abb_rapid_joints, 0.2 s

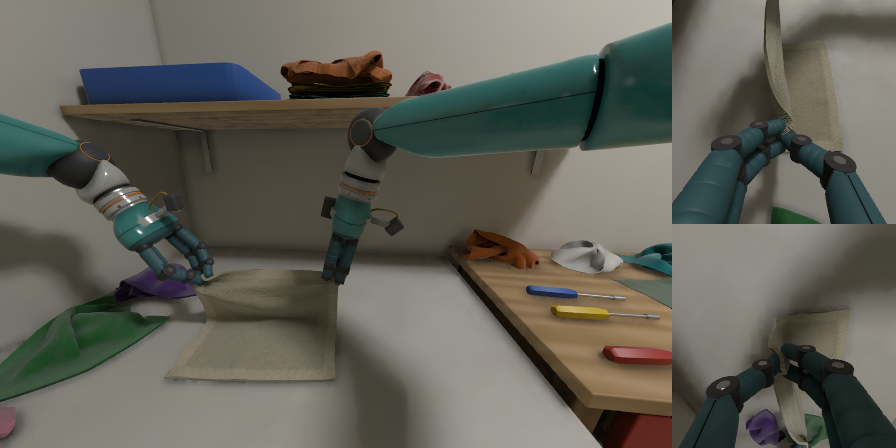R joints 85 25 -72 65 85 -70 -122, 556 27 884, 9 24 -97, -100 5 -8, 0, tips 0 -7 146, 12 5 148, -12 4 147. L joints 78 66 -88 70 137 -58 -3, 543 269 879, 6 -57 -82, -100 3 -9, 0, tips 0 4 146, 12 -7 147, -12 -4 148. Torso joints 484. Base. Head 3 17. Camera 201 5 1086, 95 5 -30, 5 -100 0
T_ROB_R: MoveAbsJ [85.4,25.2,-72.1,64.8,85.4,-70.4,-122.4], vmax, fine, tool0;
T_ROB_R: g_MoveTo 0.0;
T_ROB_R: Set_thumb [0.0,-7.5,145.9];
T_ROB_R: Set_index [11.5,4.8,147.9];
T_ROB_R: Set_middle [-11.5,3.7,146.5];
T_ROB_L: MoveAbsJ [78.0,65.6,-88.1,69.5,137.3,-57.8,-2.8], vmax, fine, tool0;
T_ROB_L: g_MoveTo 0.0;
T_ROB_L: Set_thumb [0.0,4.1,146.2];
T_ROB_L: Set_index [11.5,-6.6,147.5];
T_ROB_L: Set_middle [-11.5,-4.1,147.6];
Set_torso [484.0];
Set_base [0.0,0.0,0.0];
Set_head [3.0,17.2];

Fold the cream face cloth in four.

T_ROB_R: MoveAbsJ [84.5,27.7,-73.1,72.0,81.8,-68.5,-117.2], vmax, fine, tool0;
T_ROB_R: Set_thumb [0.0,10.4,136.5];
T_ROB_R: Set_index [11.5,-11.4,140.0];
T_ROB_R: Set_middle [-11.5,-9.2,140.1];
T_ROB_L: MoveAbsJ [77.0,69.2,-87.9,76.3,135.7,-53.0,-2.2], vmax, fine, tool0;
T_ROB_L: Set_thumb [0.0,-14.7,136.1];
T_ROB_L: Set_index [11.5,8.5,140.5];
T_ROB_L: Set_middle [-11.5,11.5,139.6];
Set_head [3.1,17.3];
